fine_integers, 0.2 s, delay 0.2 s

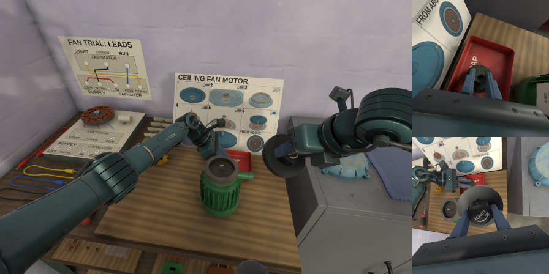R 471 -109 255, 47 31 -83, 27 -94 -19, 48. L 627 46 41, 11 -65 -75, -99 -16 0, 23. Base. Head 12 40. Camera 113 17 577, 75 15 -64, 20 -98 0
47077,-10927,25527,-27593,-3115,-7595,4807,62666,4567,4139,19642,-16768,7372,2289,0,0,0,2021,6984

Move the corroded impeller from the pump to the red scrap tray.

47042,-10941,25592,-27588,-3114,-7605,3871,62675,4537,4281,19654,-16752,7389,4189,-21,-12,-1,2024,6983
